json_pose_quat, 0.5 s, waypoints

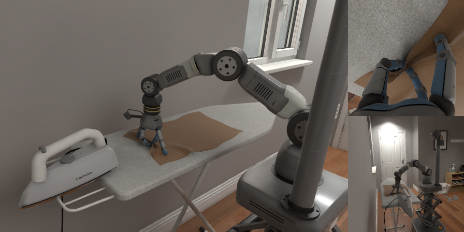R 478 204 889, 5 0 -100, 0 -100 0, 1, tips 0 -9 119, 76 0 122, 0 6 118, -87 0 116. Camera -259 763 1361, 69 -63 -36, -66 -75 4
{"arm": {"position": [0.478, 0.204, 0.889], "rotation": [0.002, -1.000, -0.002, -0.025], "gripper": 0.001, "thumb": [0.000, -0.009, 0.119], "index": [0.076, 0.000, 0.122], "middle": [0.000, 0.006, 0.118], "ring": [-0.087, 0.000, 0.116]}}

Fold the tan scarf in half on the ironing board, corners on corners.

{"arm": {"position": [0.478, 0.200, 0.896], "rotation": [-0.002, -1.000, -0.003, -0.028], "thumb": [0.000, -0.001, 0.116], "middle": [0.000, -0.004, 0.113], "ring": [-0.085, 0.000, 0.118]}}
